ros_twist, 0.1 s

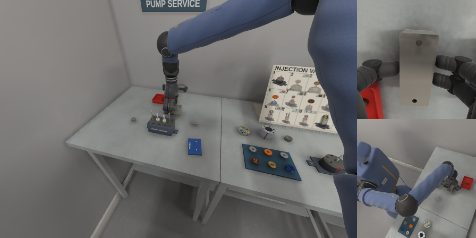R 757 71 27, 0 0 -100, -98 21 0, 48, tips 0 -36 159, 15 35 160, -15 34 160. Base. Head 3 40. Camera 141 2 479, 76 4 -65, 5 -100 0

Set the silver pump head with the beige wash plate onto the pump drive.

twist: {linear: {x: -0.005, y: 0.001, z: -0.074}, angular: {x: 0.00, y: 0.00, z: 0.00}}
gripper: {position: 0.048}
thumb: {thumb_x: 0.000, thumb_y: 0.000, thumb_z: 0.000}
index: {index_x: 0.000, index_y: 0.000, index_z: 0.000}
middle: {middle_x: 0.000, middle_y: 0.000, middle_z: 0.000}
cmd_vel: {linear: {x: 0.000, y: 0.000}, angular: {z: 0.00}}
head: {pan: 0.00, tilt: 0.00}
